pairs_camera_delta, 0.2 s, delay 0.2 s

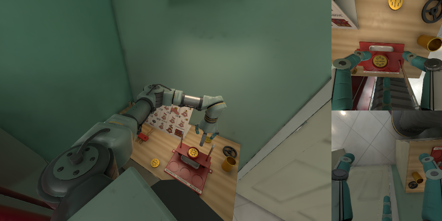R 467 320 246, 0 77 63, -42 -58 70, 142, tips 0 -82 147, 71 41 147, -71 41 147. L 221 159 644, 0 77 64, 100 -2 2, 77, tips 0 46 146, 40 -23 146, -41 -24 146. Base. Head 44 39. Camera 743, 0 -77 -64

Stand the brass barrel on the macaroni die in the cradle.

R: position x=+1 y=+0 z=+0 | L: position x=+124 y=+1 z=-15 rotation rx=-0.3 ry=-4.2 rz=-3.9 grip=+1 thumb thumb_x=+0 thumb_y=+0 thumb_z=+0 index index_x=+0 index_y=+0 index_z=+0 middle middle_x=+0 middle_y=+0 middle_z=+0 | base forward=+0 left=+0 turn_left=+0.0
